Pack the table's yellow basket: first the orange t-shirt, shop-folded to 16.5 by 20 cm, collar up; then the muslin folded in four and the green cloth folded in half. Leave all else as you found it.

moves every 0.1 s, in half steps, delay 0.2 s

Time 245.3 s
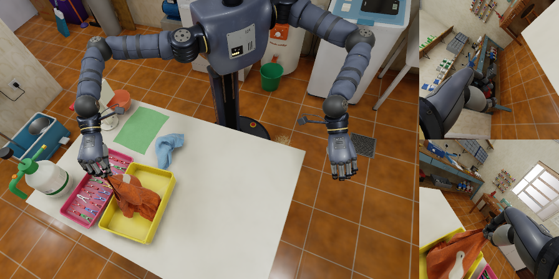C557 R395667333508591458517458411000t515543624i522548625m506551626r487547621l473549610e373642452 L582700336521593469517528595023t515472625i521434625m504434625r488434622l472432609e617657443

R506416508483484495500
R504416507485484495500
R503418509485482495500
R507418511485480493500
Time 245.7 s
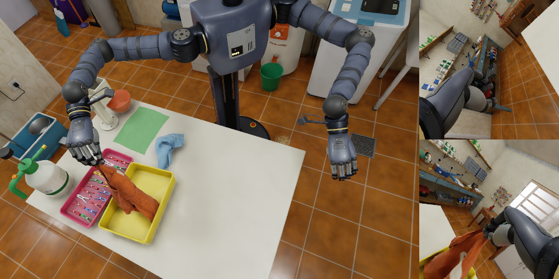C557 R396649334516584448525446420000t515543624i522548625m506551626r487547621l473549610e373646453 L582700336521593469517528595023t515472625i521434625m504434625r488434622l472432609e617657443

R509418511485480493500
R515420513485480493500
R523422515486480492500
R530426518486478492500
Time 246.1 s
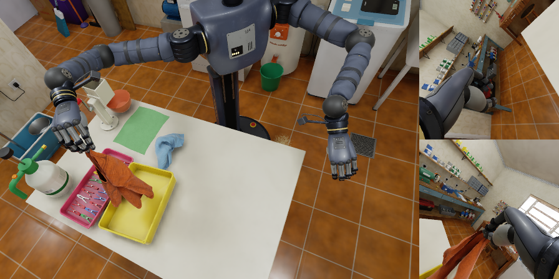C557 R399631337528577443534436431000t515543624i522548625m506551626r487547621l473549610e373649448 L582700336521593469517528595023t515472625i521434625m504434625r488434622l472432609e617657443

R538434520488476492500
R552456522490474493500
R564480524494472494500
R575496523495474496500
